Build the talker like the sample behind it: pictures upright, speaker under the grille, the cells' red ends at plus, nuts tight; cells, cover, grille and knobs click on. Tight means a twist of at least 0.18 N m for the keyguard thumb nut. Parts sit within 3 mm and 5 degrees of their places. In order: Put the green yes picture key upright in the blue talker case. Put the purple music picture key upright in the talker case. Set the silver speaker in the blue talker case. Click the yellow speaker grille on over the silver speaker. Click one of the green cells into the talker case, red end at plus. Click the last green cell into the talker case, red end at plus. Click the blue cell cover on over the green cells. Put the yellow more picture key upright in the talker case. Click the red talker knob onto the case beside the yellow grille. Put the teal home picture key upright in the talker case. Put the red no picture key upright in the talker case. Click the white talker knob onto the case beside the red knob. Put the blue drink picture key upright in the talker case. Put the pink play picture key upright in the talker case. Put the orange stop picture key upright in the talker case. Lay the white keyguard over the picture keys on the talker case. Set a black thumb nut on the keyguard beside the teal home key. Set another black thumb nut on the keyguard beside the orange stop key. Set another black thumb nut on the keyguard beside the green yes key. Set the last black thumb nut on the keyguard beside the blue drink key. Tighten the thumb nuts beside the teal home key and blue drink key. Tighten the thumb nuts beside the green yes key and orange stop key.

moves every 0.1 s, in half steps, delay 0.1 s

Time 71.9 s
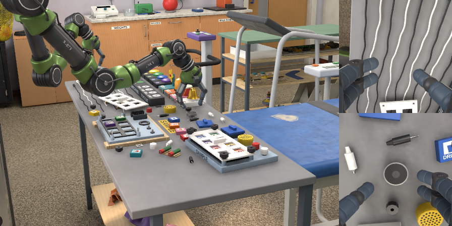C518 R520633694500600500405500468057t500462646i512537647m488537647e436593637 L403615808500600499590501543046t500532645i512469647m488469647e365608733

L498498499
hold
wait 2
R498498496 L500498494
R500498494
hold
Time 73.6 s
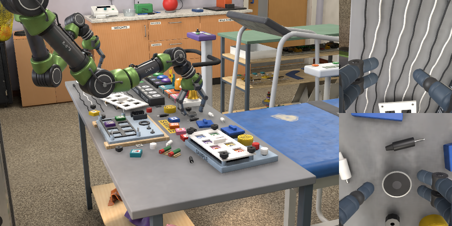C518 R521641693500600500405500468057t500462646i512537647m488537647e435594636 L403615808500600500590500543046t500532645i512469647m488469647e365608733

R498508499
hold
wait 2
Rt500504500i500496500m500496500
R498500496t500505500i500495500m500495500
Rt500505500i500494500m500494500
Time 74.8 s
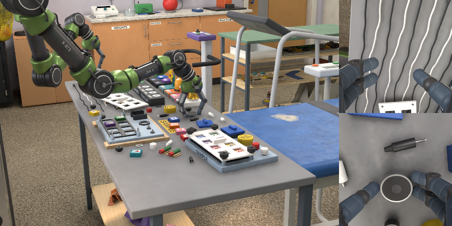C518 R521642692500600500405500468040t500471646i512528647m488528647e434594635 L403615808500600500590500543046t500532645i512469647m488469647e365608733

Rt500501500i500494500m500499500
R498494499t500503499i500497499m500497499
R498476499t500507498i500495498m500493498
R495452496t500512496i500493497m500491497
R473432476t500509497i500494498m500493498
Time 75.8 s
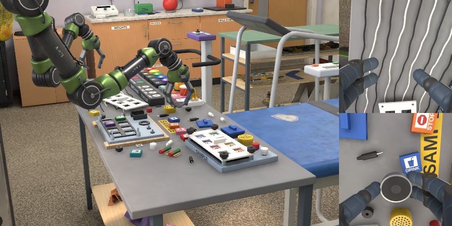C518 R505629681501600500405501468034t500473645i512524647m488526647e425602628 L403615808500600500590500543046t500532645i512469647m488469647e365608733

R381498408i500491498
R386498412
R398498419
R413500433
R440510453
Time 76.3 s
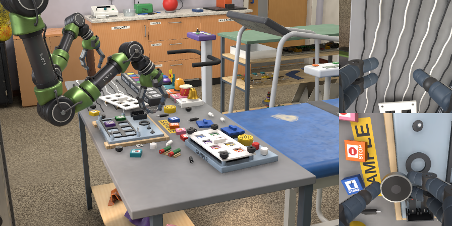C518 R480628663501600500405501468034t500473645i512524647m488525647e403611612 L403615808500600500590500543046t500532645i512469647m488469647e365608733

R465518473
R485516487
hold
hold
hold
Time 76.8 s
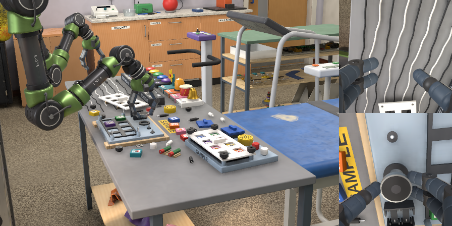C518 R474631659500600500405500468034t500473645i512524647m488525647e395612606 L403615808500600500590500543046t500532645i512469647m488469647e365608733

R498506496
R500512494
R500516494
R500516494
R498516496
R498516496
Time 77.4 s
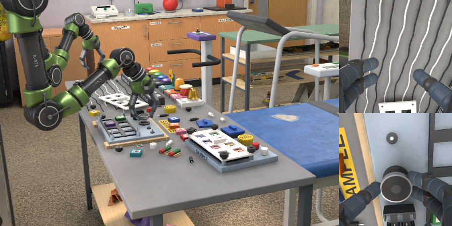C518 R474633658500600500405500468034t500473645i512524647m488525647e394612605 L403615808500600500590500543046t500532645i512469647m488469647e365608733

R498514499
R498512499
R498508499
R500506497
hold
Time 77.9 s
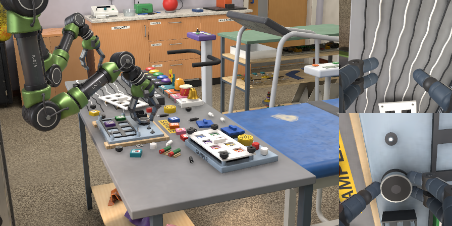C518 R474637658500600500405500468034t500473645i512524647m488525647e393612604 L403615808500600500590500543046t500532645i512469647m488469647e365608733

hold
hold
Rt500508498i500493498m500492498
R498498499t500503499i500498499m500497499
R498496499t500499500i500501500m500501500
R498492499t500498500i500502500m500502500
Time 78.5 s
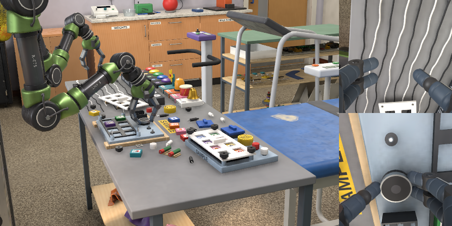C518 R474637658500600500405500468035t500473645i512524647m488526647e393612604 L403615808500600500590500543046t500532645i512469647m488469647e365608733

R498474499t500497500i500503500m500503500
R502458507t500496500i500504500m500504500
R519456543t500494500i500508500m500506500
R534468583t500497500i500506500m500504500
R548484616
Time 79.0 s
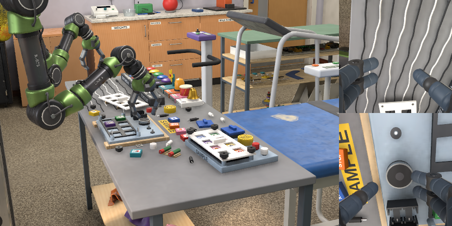C518 R475631660500600500405500468044t500468645i512529647m488531647e396612607 L403615808500600500590500543046t500532645i512469647m488469647e365608733

R553492628
R553496631 L498498499
R553496631
R552498630
R551498624
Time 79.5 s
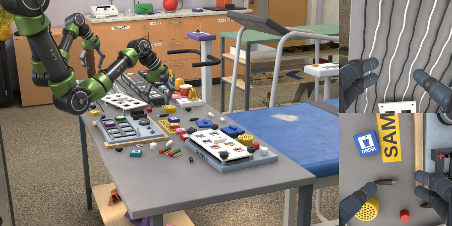C518 R489629691500600499405500468049t500466645i512533647m488533647e414606626 L403615808500600500590500543046t500532645i512469647m488469647e365608733

R545498610
R538500591
R526512559
R512520529
R503518508
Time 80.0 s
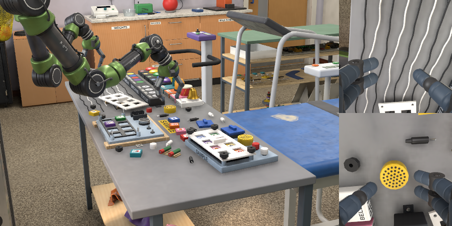C518 R498631712500600499405500468049t500466645i512533647m488533647e426596642 L403615808500600500590500543046t500532645i512469647m488469647e365608733

hold
R500502497
hold
hold
R500508497t500496501i500504500m500504500
R498518496t500490501i500509500m500509500
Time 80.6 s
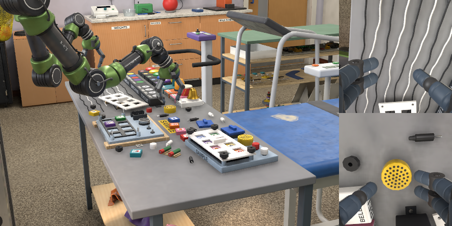C518 R498633712500600500405500468049t500466645i512533647m488533647e426595643 L403615808500600500590500543046t500532645i512469647m488469647e365608733

R498528496t500491500
R497530497
R498530499
R498528499
R500522497
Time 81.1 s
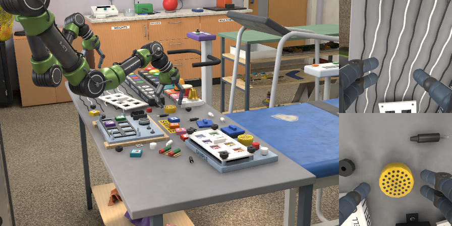C518 R498638712500600500405500468067t500457645i512541647m488541647e425596642 L403615808500600500590500543046t500532645i512469647m488469647e365608733

R500516497
hold
hold
hold
Rt500504500i500496500m500496500
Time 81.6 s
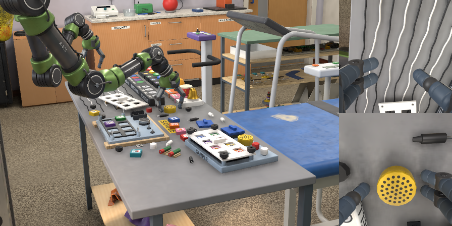C518 R498642712500600500405500468067t500457645i512541647m488541647e425596642 L403615808500600500590500543046t500532645i512469647m488469647e365608733

R498500499t500505500i500495500m500495500
Rt500505500i500495500
Rt500505500i500495500m500495500
Rt500505500i500495500m500495500
Rt500505500i500495500m500495500
Rt500505500i500495500m500495500
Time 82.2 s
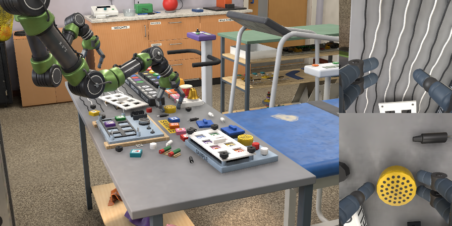C518 R498642712500600500405500468055t500463645i512536647m488536647e425596642 L403615808500600500590500543046t500532645i512469647m488469647e365608733

Rt500505500i500495500m500494500
Rt500501500i500494500m500499500
R500494497t500502499i500498499m500498499
R500474497t500506499i500496499m500495499
R497450492t500511497i500494498m500492498
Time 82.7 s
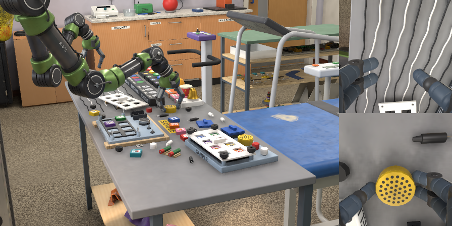C518 R498642712500600500405500468047t500467645i512530647m488531647e425596642 L403615808500600500590500543046t500532645i512469647m488469647e365608733

R485432466t500512497i500492498m500491498
R471430433
R456448395i500491498m500490498
R448468373
R443486361t500510498
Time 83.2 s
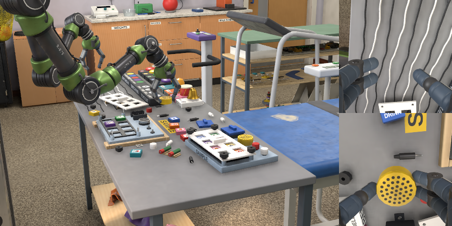C518 R493629700501600500405501468044t500469645i512530646m488531647e421600636 L403615808500600500590500543046t500532645i512469647m488469647e365608733

R442492360
R440494361
R442494365
R447494378
R456496395
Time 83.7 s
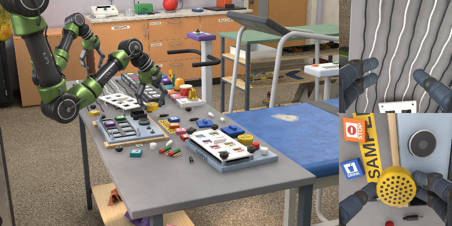C518 R480627671501600501405501468044t500469645i512530646m488531647e406610616 L403615808500600500590500543046t500532645i512469647m488469647e365608733

R469506428
R483516459
R493516481
hold
hold
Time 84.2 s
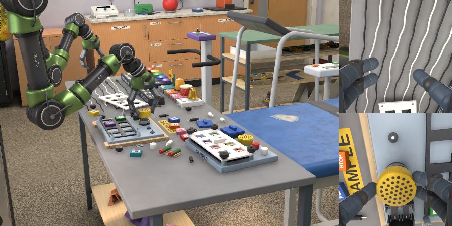C518 R474629659500600500405500468044t500469645i512530646m488531647e396612606 L403615808500600500590500543046t500532645i512469647m488469647e365608733

hold
R497506497
R497514497
R497520497
R498522496
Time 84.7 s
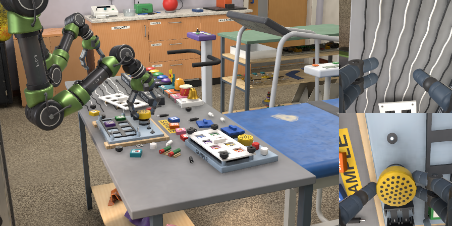C518 R474631658500600500405500468044t500469645i512530646m488531647e395612606 L403615808500600500590500543046t500532645i512469647m488469647e365608733

R500520497
R500520497
R498518499
R498516499
R497512497
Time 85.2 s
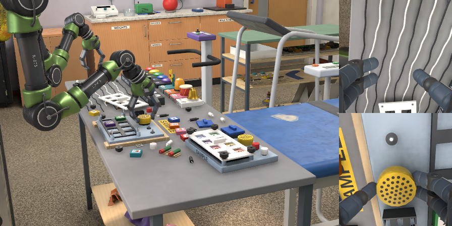C518 R474635658500600500405500468044t500469645i512530646m488531647e393612605 L403615808500600500590500543046t500532645i512469647m488469647e365608733

R498508499
hold
R500502497
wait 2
R500506497t500521494i500484496m500483495
R500510497t500534487i500473492m500472491
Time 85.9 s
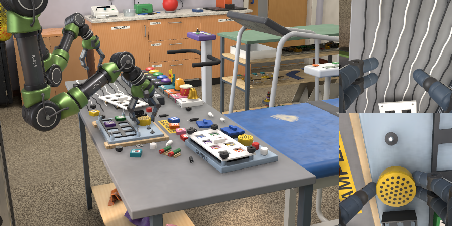C518 R474637658500600500405500468044t500469645i512530646m488531647e393612604 L403615808500600500590500543046t500532645i512469647m488469647e365608733

R498516496t500540481i500468488m500467488
R497520497i500468488m500466488
R497526497t500538482
R497528497t500539482
Rm500467489
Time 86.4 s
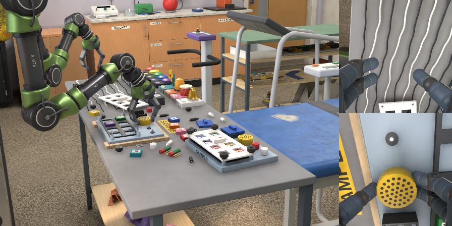C518 R474638658501600500405501468042t500471644i512529646m488530646e393612604 L403615808500600500590500543046t500532645i512469647m488469647e365608733

hold
R497520497
R497512497
R497508497
R497504497
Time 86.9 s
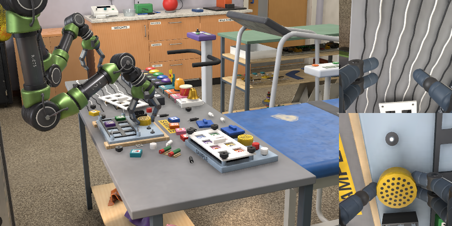C518 R474638658500600500405500468042t500471644i512529645m488530646e393612604 L402615808500600500590500543046t500532645i512469647m488469647e365608733

R497502497
R497502497500500500500
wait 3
Rt500521493i500483496m500482496
R497502497t500501500i500499500m500499500
R497500497t500499500i500501500m500501500
R497498497t500498500i500502500m500503500
R498486496t500498500i500503500m500504500
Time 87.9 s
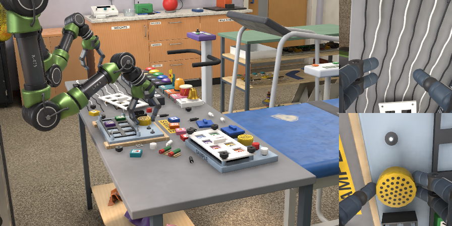C518 R474637658500600500405500468046t500467644i512530646m488532646e393612604 L403615808500600500590500543046t500532645i512469647m488469647e365608733

R498472496t500495500i500507500m500506500
R498464499t500494501
R498468499
R498480499t500498501
R500490497
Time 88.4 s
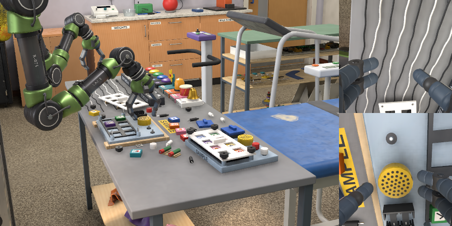C518 R474632658500600500405500468058t500461645i512537646m488538646e394612605 L403615808500600500590500543046t500532645i512469647m488469647e365608733

hold
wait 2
Rt500498501i500502501m500502501
Rt500489503i500511503m500511503
Rt500477503i500524503m500522503
Rt500473500i500529500m500526500
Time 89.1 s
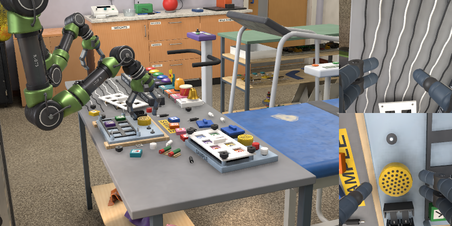C518 R474631658500600500405500468066t500458647i512541647m488541648e395612606 L403615808500600500590500543046t500532645i512469647m488469647e365608733

Rt500475497i500525497m500525497
Ri500515497m500516497
hold
hold
hold
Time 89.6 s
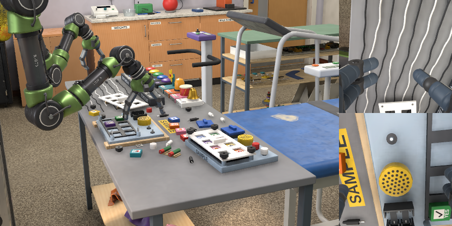C518 R474631658500600500405500468126t500425646i512574647m488573647e395612606 L403615808500600500590500543046t500532645i512469647m488469647e365608733

R501478493t500509500i500491500m500491500
R506462481500506500500t500512500i500488500m500488500
R520464440500522500500t500511500i500489500m500489500
R535480398500542500500t500511500i500489500m500489500
R547494366500560500500t500511500i500489500m500489500
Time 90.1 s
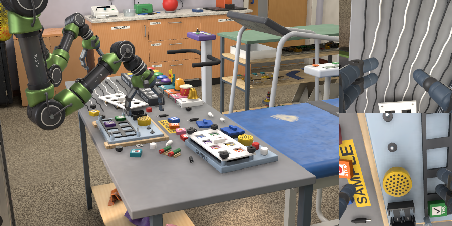C518 R476626653500600500403500476107t500437646i512561647m488561647e396612606 L403615808500600500590500543046t500532645i512469647m488469647e365608733

R552498354500568500500t500511500i500489500m500489500
R555500351500574500500t500511500i500489500m500489500
R555500351500576500500t500511497i500489496m500489496
R553502353497576500500t500511493i500489492m500489492
R549506358497572500500t500512487i500487486m500487486
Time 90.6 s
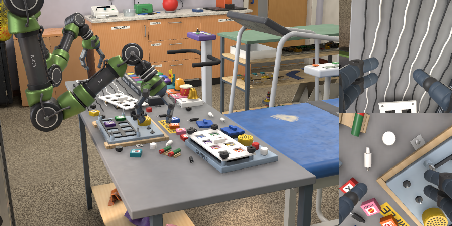C518 R487626621500600502404499528071t500455644i512544645m488543645e397612604 L403615808500600500590500543046t500532645i512469647m488469647e365608733

R544522376497562500500t500512486i500488487m500488487
R534540403498548499500t500511491i500489492m500489492
R520548440498530499500t500511496i500490497m500490497
R509546471498516499500t500510498i500494499m500494499
R502530491t500506499i500494499m500494499
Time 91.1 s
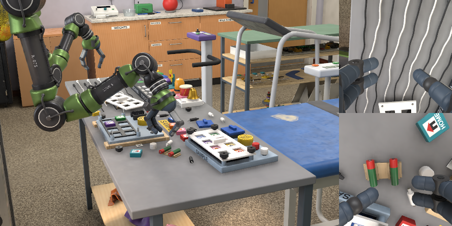C518 R494631599500600501421499561039t500471630i512527631m488527631e402611603 L403615808500600500590500543046t500532645i512469647m488469647e365608733

R498516499t500501499i500499499m500499499
Rt500506497i500495498m500494498
Rt500502500i500497500m500497500
Rt500506498i500496499m500496499
R498500499t500499501i500501501m500501501
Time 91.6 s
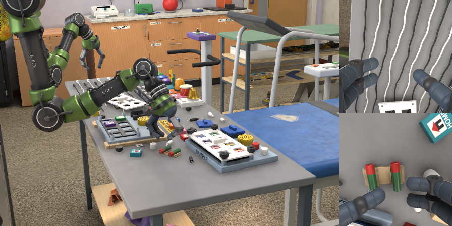C518 R494636598500600500423500564023t500479628i512521629m488520630e400611603 L403615808500600500590500543046t500532645i512469647m488469647e365608733

R498510499t500499501i500500501m500501501
R498524499m500501501
R497534497
R496540499
R497540497
R498536499500502500500
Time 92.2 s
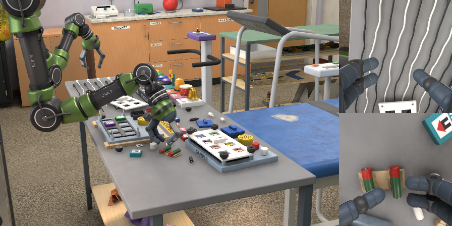C518 R494640598500600500423500563024t500479629i512520631m488520631e398612603 L403615808500600500590500543046t500532645i512469647m488469647e365608733

R498528499
R498520499
R498512499
hold
Rt500499501
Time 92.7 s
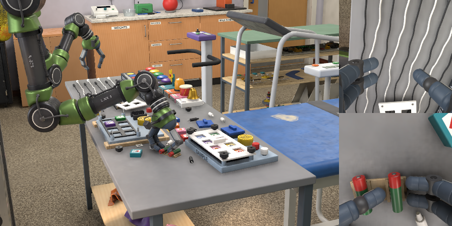C518 R494646598500600500423500564023t500480629i512520631m488520631e397612603 L403615808500600500590500543046t500532645i512469647m488469647e365608733

hold
hold
R498496499
R497488500t500498502
R498488499
R498490499
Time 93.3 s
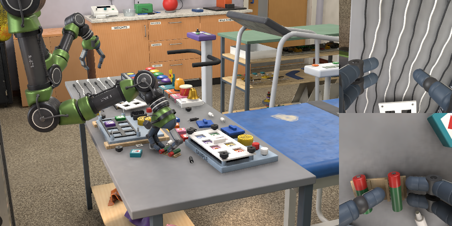C518 R494646598500600500423500564024t500478630i512520631m488520631e397612603 L403615808500600500590500543046t500532645i512469647m488469647e365608733

Rt500501499
Rt500501499
hold
Rt500505500i500496500m500496500
Ri500495500m500495500
Rt500505500i500495500m500495500
